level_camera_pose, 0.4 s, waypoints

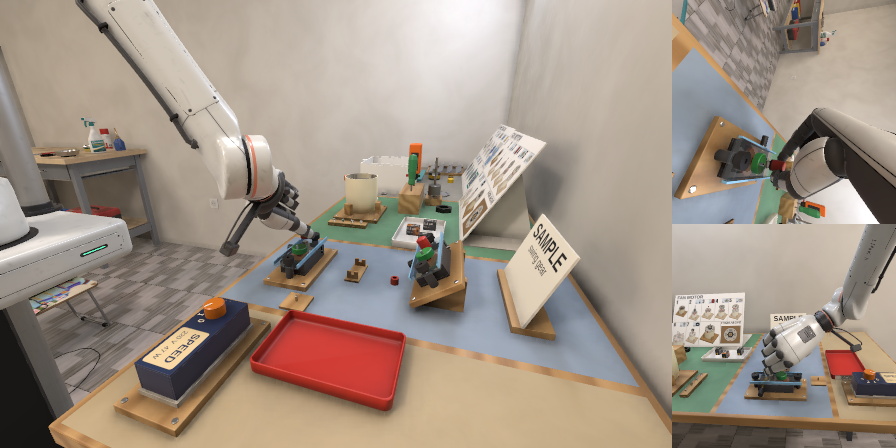R -85 250 653, 57 64 51, -66 0 75, 6, tips 22 46 177, 22 83 179, 9 63 94, -14 59 84, -31 58 76. Base. Camera 340, -1 34 94, 100 3 0
R479563413557564551434500575006t500500500i500500500m500500500r500500500l500500500 B500500500

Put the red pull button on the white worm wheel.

R479566413558563551434500575000t501507499i501494498l501500500
